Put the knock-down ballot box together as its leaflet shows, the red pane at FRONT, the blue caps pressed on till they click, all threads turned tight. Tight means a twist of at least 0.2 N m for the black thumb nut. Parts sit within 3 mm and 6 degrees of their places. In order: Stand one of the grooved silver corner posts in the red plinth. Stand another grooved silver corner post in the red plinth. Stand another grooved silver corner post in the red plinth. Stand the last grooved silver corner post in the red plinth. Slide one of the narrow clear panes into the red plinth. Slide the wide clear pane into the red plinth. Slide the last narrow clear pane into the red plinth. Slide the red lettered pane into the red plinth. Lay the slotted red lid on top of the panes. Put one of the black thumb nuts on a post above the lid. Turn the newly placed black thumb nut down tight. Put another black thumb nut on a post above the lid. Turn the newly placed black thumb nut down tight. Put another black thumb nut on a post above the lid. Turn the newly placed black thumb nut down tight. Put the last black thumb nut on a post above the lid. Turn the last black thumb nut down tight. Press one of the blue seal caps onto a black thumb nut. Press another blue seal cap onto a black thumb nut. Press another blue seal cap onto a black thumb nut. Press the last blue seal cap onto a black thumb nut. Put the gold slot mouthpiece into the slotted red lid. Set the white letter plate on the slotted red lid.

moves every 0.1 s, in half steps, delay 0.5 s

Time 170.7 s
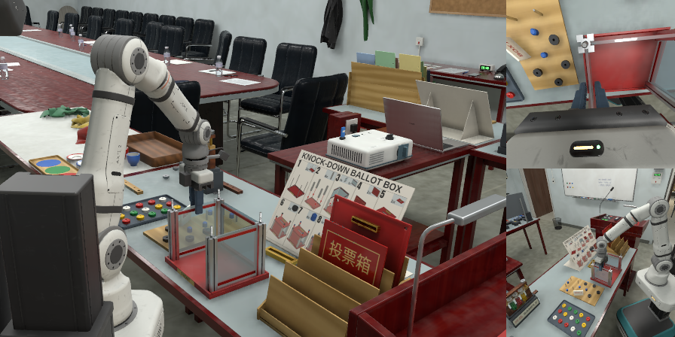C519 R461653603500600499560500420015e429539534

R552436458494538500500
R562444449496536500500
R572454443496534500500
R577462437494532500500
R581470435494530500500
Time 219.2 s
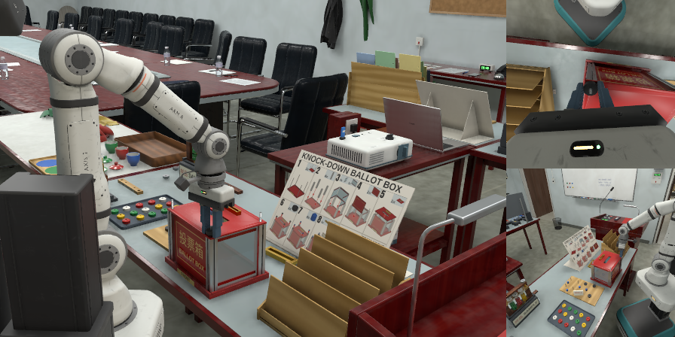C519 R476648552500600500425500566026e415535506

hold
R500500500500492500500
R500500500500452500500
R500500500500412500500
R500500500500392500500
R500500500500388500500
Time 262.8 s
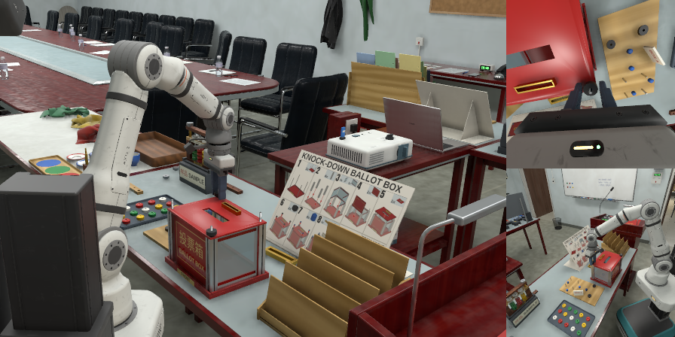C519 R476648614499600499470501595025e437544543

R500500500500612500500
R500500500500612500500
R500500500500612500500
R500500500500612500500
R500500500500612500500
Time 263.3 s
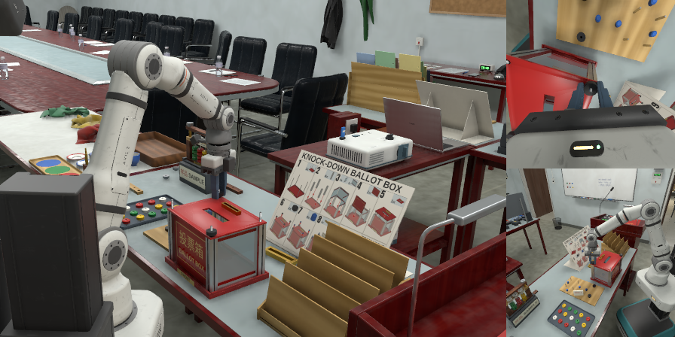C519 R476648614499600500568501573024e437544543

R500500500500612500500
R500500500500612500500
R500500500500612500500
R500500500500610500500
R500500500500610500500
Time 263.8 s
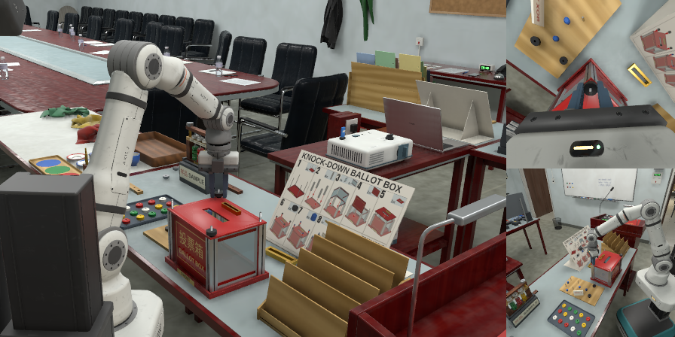C519 R476649614500600500598500478024e437544543

R500500500500612500500
R500500500500612500500
R500500500500612500500
R500500500500612500500
R500500500500612500500
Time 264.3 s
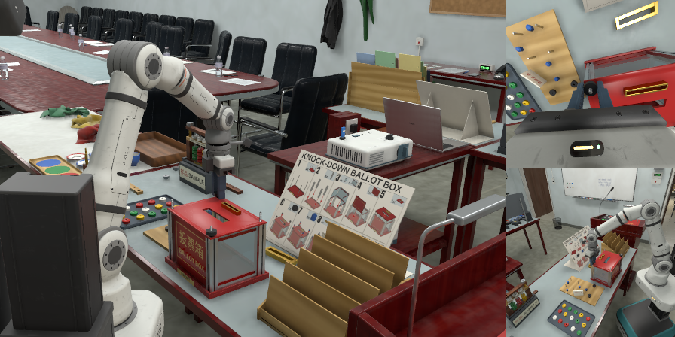C519 R476649614500600500530500405024e437544543

R500500500500612500500
R500500500500612500500
R500500500500612500500
R500500500500612500500
R500500500500602500500
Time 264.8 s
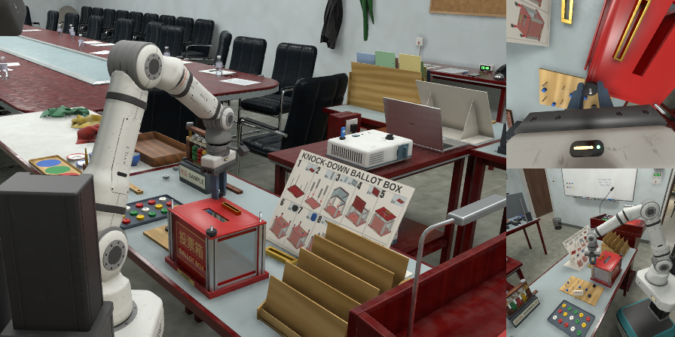C519 R476649614500600499432499426024e437544543

R500500500500564500500
hold
R500500500500504500500
hold
hold
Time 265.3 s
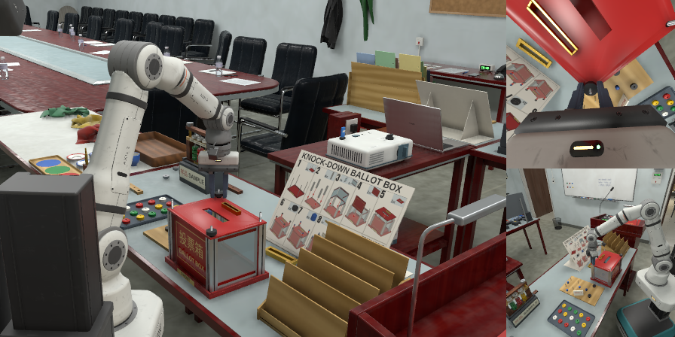C519 R476649614499600499402500519024e437544544

R500500500500454500510
R500500500500406500509
R500500500500388500500
R500500500500388500500
R500500500500390500500
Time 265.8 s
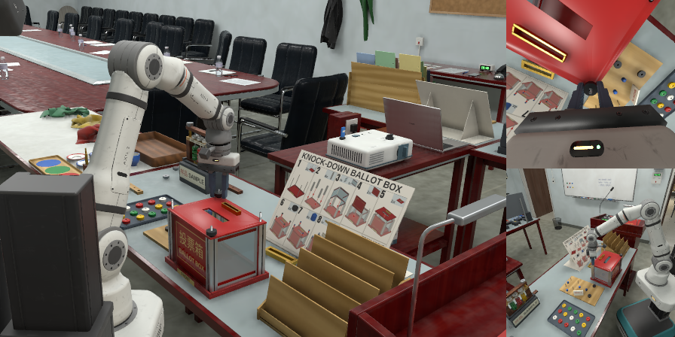C519 R476649614499600499404500529024e437544544

R500500500500390500500
R500500500500388500500
R500500500500388502500
R500500500500388502500
R500500500500388500500
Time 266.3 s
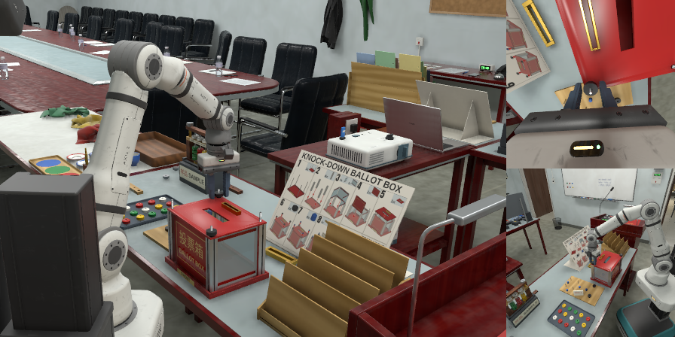C519 R476649614500600499421499438033e437544544

R500498500500388500500
R500498500500388500500
R500500500500388500500
R500500500500390500500
R500500500500390500500
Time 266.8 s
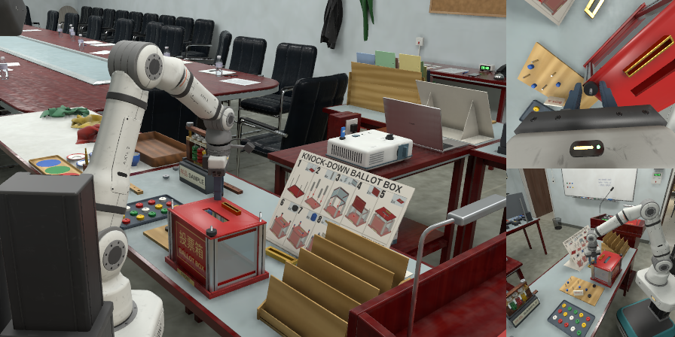C519 R476649614500600499514499401033e437544543

R500500500500388500500
R500500500500388500500
R500500500500388500500
R500500500500388500500
R500500498500388500500
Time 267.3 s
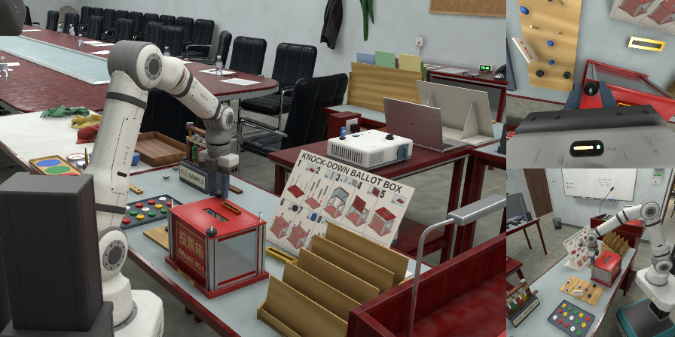C519 R476649614499600499593500462033e437544543

R500498500500388500500
R500498500500390500500
R500500500500390500500
R500500500500388500500
R500500500500388500500
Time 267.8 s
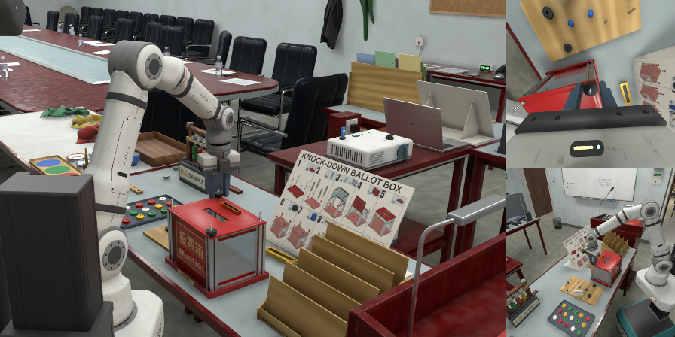C519 R476649614499600499579501562033e437544543

R500500500500388500500
R500500500502388500500
R500500500502396500500
R500498498500436500500
R500500500500476500500
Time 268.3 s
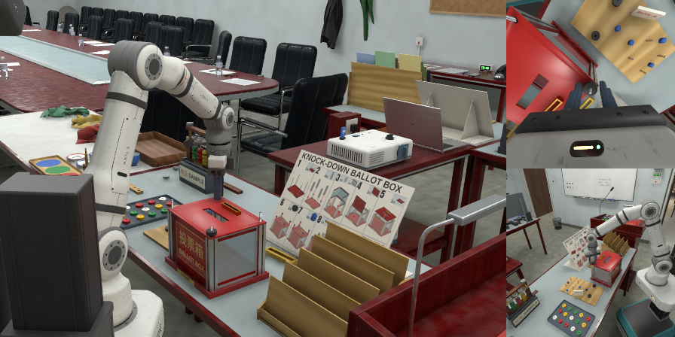C519 R476648614499600499486501599033e437544544

R500500500
hold
R500498500500510500467
R500500500500548500500
R500500500500588500500
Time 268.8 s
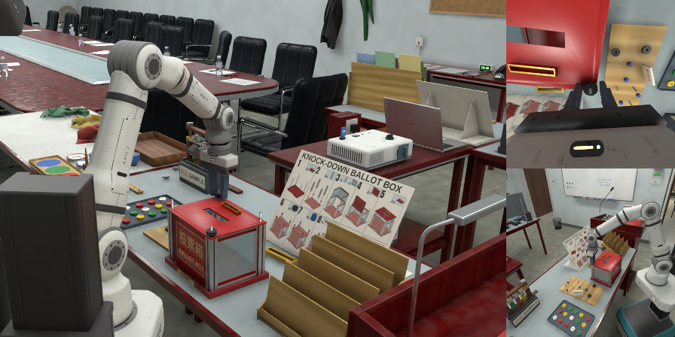C519 R476648614500600500425500566033e437544543

R500500500500608500500
R500500500500612500500
R500500500500612500500
R500500500500612500500
R500500500500612500500
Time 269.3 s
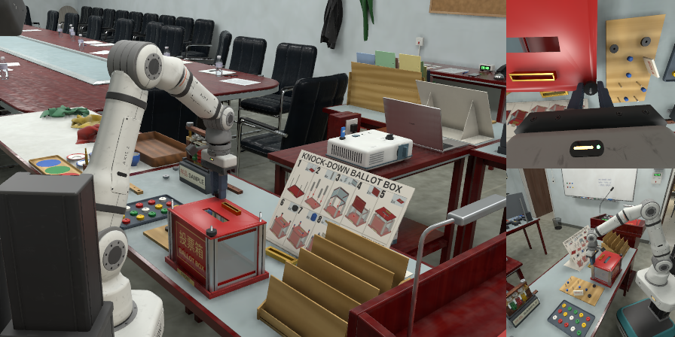C519 R476648614500600500451500587024e437544543

R500500500500612500500
R500500500500612500500
R500500500500612500500
R500500500500612500500
R500502500500612500500
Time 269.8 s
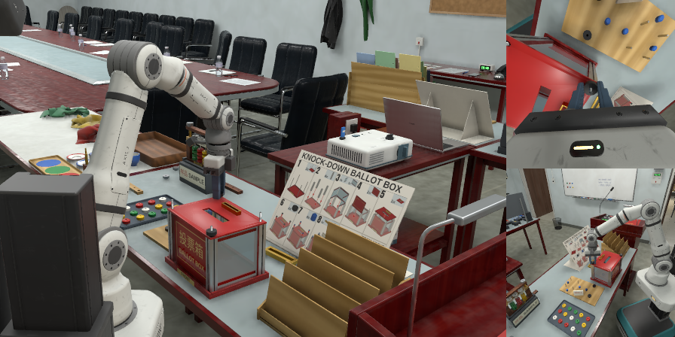C519 R476648614500600500551500586024e437544543

R500502500500610500500
R500502500500610500500
R500502500500612500500
R500502500500612500500
R500502500500612500500
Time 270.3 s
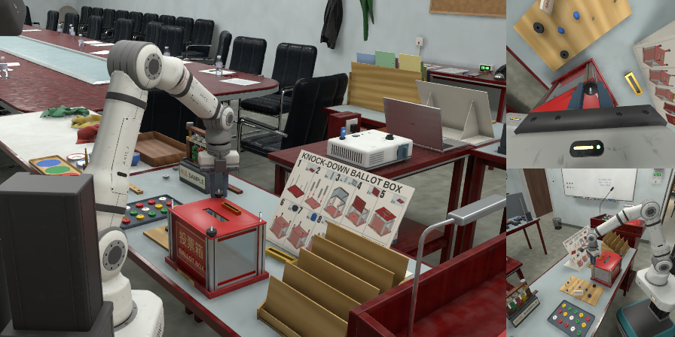C519 R476648614500600499600500499024e437544543

R500502500500612500500
R500502500500612500500
R500502500500612500500
R500502500500612500500
R500502500500612500500
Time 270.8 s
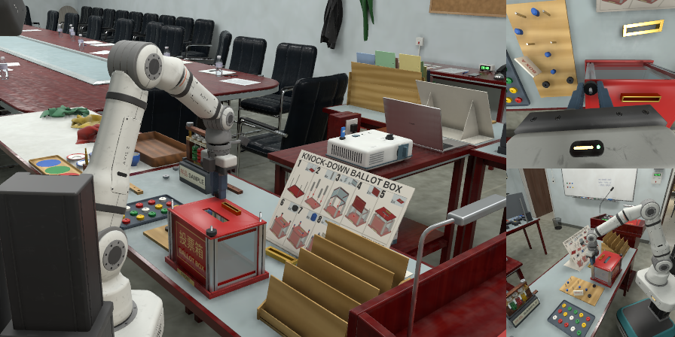C519 R476648614500600499549499413024e437544543

R500502500500612500500
R500502500500612500500
R500502500500612500500
R500502500500612500500
R500502500500612500500
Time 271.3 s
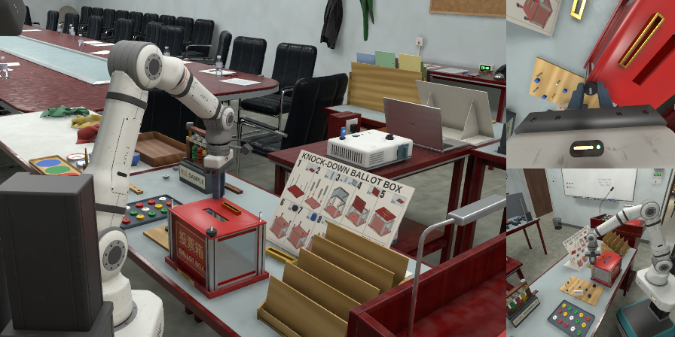C519 R476648614499600499449499414024e437544543

R500502500500604500500
R500502500500566500500
hold
hold
hold
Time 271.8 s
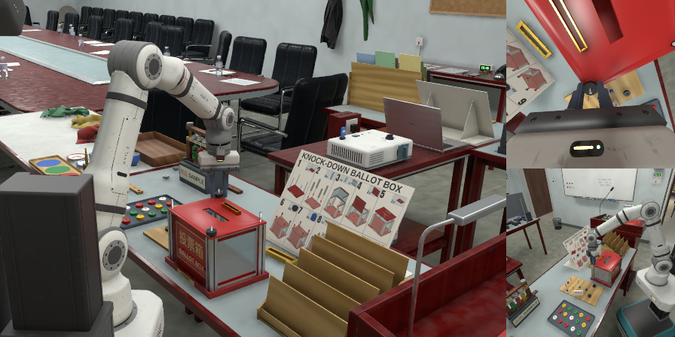C519 R476649614499600500400499501024e437544543

R500502500500454500510
R500502500500408500509
R500500500500390500500
R500498500500388500500
R500498500500388500500
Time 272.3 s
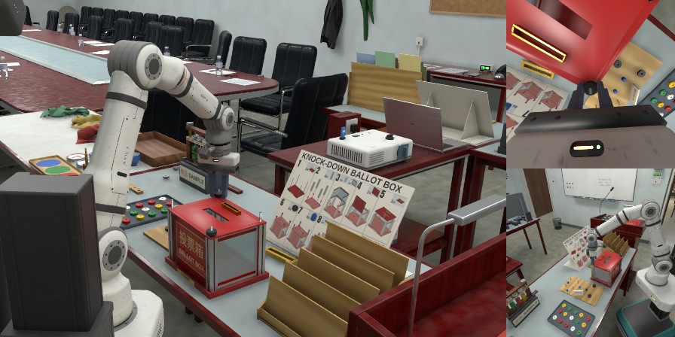C519 R476649614499600500405500530024e437544543

R500500500500390500500
R500500500500390500500
R500500500500390500500
R500500500500390500500
R500500500500390500500
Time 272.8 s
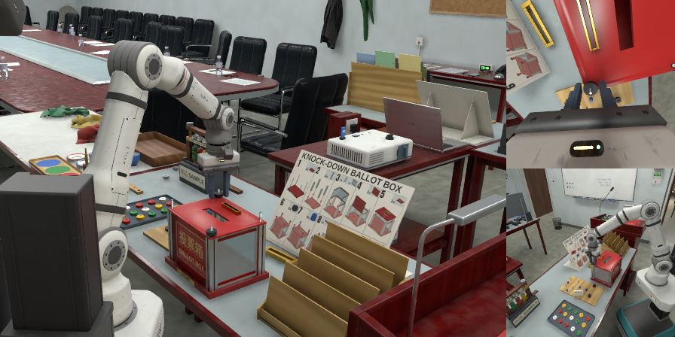C519 R476649614499600499421499439033e437544543

R500500500500390500500
R500500500500390500500
R500500500500390500500
R500500500500390500500
R500498500500390500500
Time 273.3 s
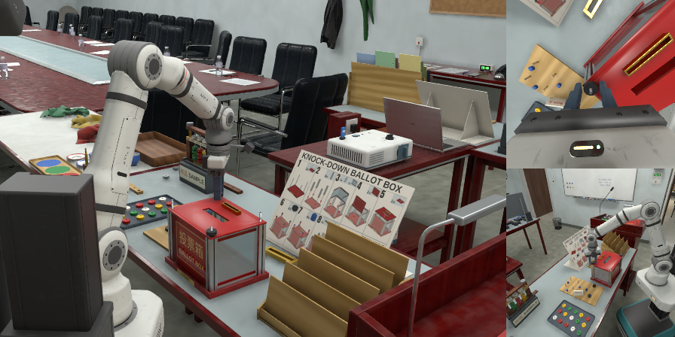C519 R476649614500600499511499401033e437544543

R500498500500390500500
R500500500500390500500
R500500500500396500500
R500500500500436500500
R500500500500478500500
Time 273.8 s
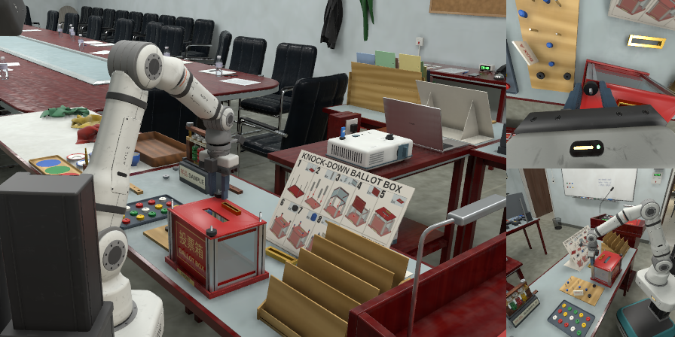C519 R476649614500600500591500459033e437544543

hold
hold
R500500498500546500467
R500500498500592500500
R500500500500610500500
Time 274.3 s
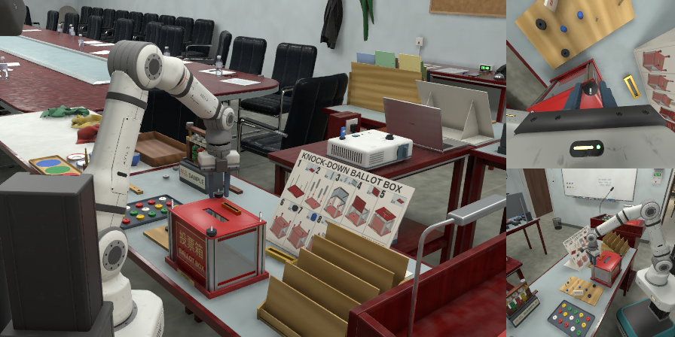C519 R476649614499600500596501527033e437544543

R500500502500612500500
R500500500500612500500
R500500500500612500500
R500500500500612500500
R500500500500612500500
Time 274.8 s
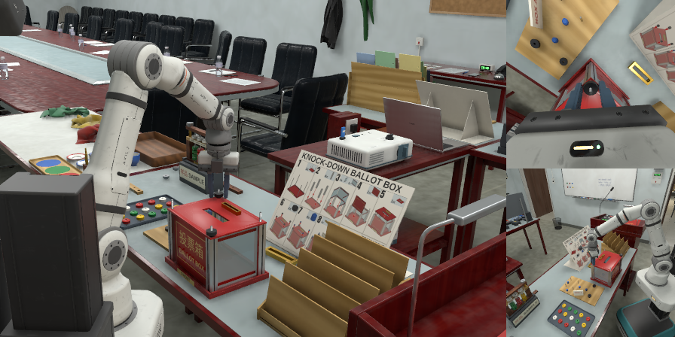C519 R476649614499600500597500474025e437544543

R500500500500612500500
R500500500500612500500
R500500500500612500500
R500500500500610500500
R500500500500596500500
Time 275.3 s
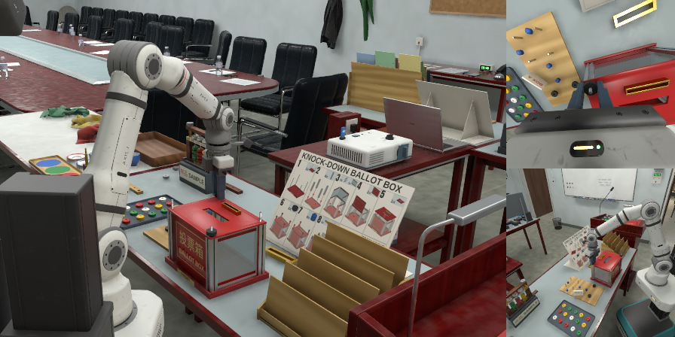C519 R476649614500600500526500403024e437544543

R500500500500578500500
R500500500500484500500
hold
hold
hold
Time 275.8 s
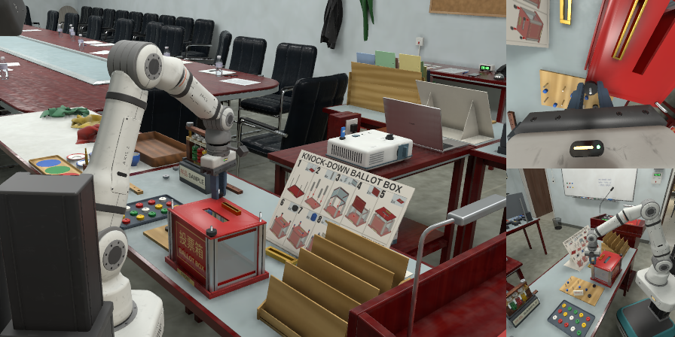C519 R476649614500600499434499425024e437544543

hold
R500500500500498500518
hold
hold
R500500500500498500500
R500494500
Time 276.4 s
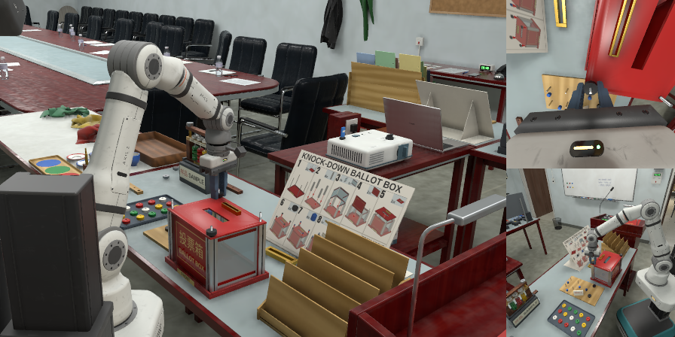C519 R476649614500600499439499421024e437544543

R500470500
R498448500500498500500
R494446502500486500500
R488460506500472500500
R479478513500466500500
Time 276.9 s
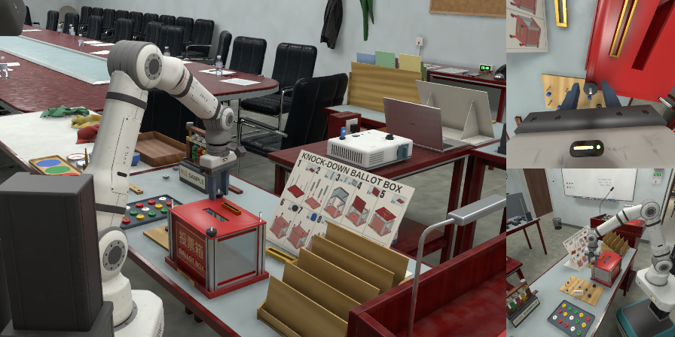C519 R476648614500600499440499420042e437544543

R465492519500466500500
R447506530500464500500
R436518539500462500500
R424532545500464500500
R420540547500464502500
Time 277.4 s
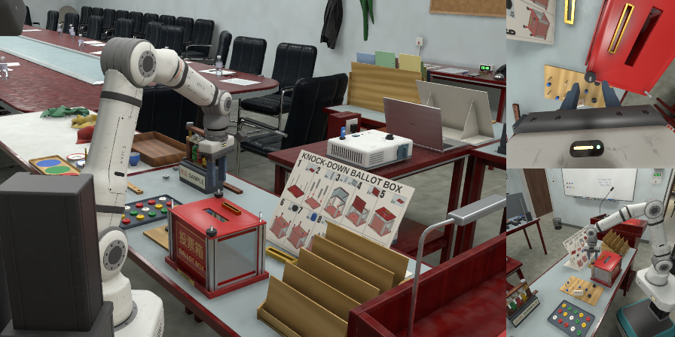C519 R474637616500600500454500411042e434542540

R424544545500464502500
R434546539500464500500
R443552534500462500500
R451556530500462502500
R459560526500462502500
